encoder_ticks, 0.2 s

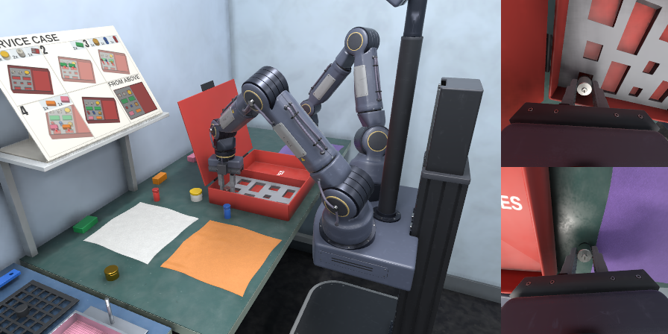R joints -23 15 -45 127 -14 36 -20, 325 -312 29, 0 0 -100, 17 -98 0, 27. L joints -13 40 6 93 -28 56 -45, 487 95 50, 0 0 -100, -99 -17 0, 27. Torso joints 386. Base. Camera -91 1068 657, 41 -81 -42, -90 -44 -3
1790,2222,1540,3488,1892,2457,1824,27,1903,2504,2117,3109,1730,2690,1536,27,386,0,0,2048

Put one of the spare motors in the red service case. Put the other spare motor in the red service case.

1791,2224,1540,3489,1892,2456,1824,24,1904,2509,2115,3112,1727,2681,1538,24,386,0,0,2048
